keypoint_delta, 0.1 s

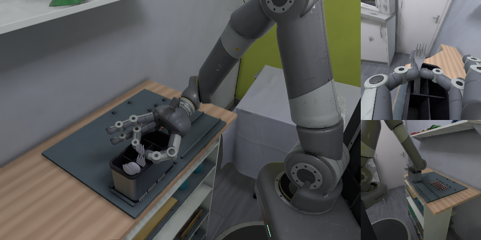R -90 530 546, -59 28 -76, -81 -22 55, 0, tips 0 -14 158, 30 100 175, 0 7 161, -30 99 175. Base. Camera 681, 1 60 80, 100 -2 0

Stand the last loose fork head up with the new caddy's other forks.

R500509501500500501500500501t500504498i500500500m500490493r500500500 B500500500
